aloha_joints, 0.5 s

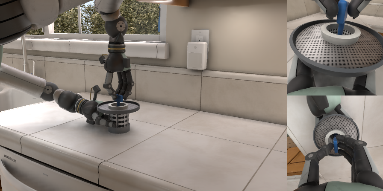R joints 109 -1 -113 72 -74 26 163, 576 26 128, -1 -1 -100, 100 0 -1, 9, tips 0 -13 144, 23 12 145, 0 14 146, -23 14 146. L joints 53 47 -85 91 -5 26 145, 582 28 34, 27 -94 -21, -96 -28 0, 65, tips 0 47 145, 23 -35 147, 0 -36 147, -23 -40 147. Torso joints 822. Base. Camera -108 -717 357, 72 65 -22, 67 -74 0
[0.923, 0.828, -1.483, 1.591, -0.090, 0.458, 2.522, 0.52, 0.000, 0.047, 0.145, 0.023, -0.035, 0.147, 0.000, -0.036, 0.147, -0.023, -0.040, 0.147, 1.909, -0.014, -1.972, 1.256, -1.296, 0.450, 2.836, 0.07, 0.000, -0.013, 0.144, 0.023, 0.012, 0.145, 0.000, 0.014, 0.146, -0.023, 0.014, 0.146, 0.822, 0.000, 0.000, 0.000]

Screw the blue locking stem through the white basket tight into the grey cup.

[0.923, 0.829, -1.483, 1.590, -0.089, 0.459, 2.523, 0.40, 0.000, 0.023, 0.142, 0.023, -0.022, 0.145, 0.000, -0.023, 0.144, -0.023, -0.026, 0.145, 1.927, -0.019, -1.995, 1.265, -1.279, 0.472, 2.677, 0.37, 0.000, -0.034, 0.145, 0.023, 0.033, 0.147, 0.000, 0.033, 0.147, -0.023, 0.033, 0.147, 0.822, 0.000, 0.000, 0.000]
